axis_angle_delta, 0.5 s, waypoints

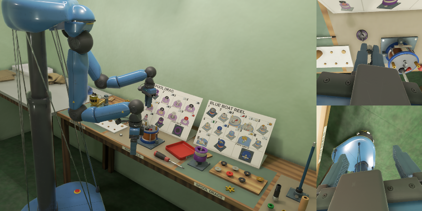R 316 -383 130, 0 0 -100, -36 -93 0, 94. L 542 40 182, 0 0 -100, 30 -95 0, 12. Base. Camera -90 -1574 862, 37 85 -36, 93 -37 8

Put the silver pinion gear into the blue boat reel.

right position: 0.0 0.0 0.0
left position: -4.1 -16.1 0.8; rotation: 0.02 0.04 -1.00 3.2; gripper: 0.0
base: 0.0 0.0 0.0
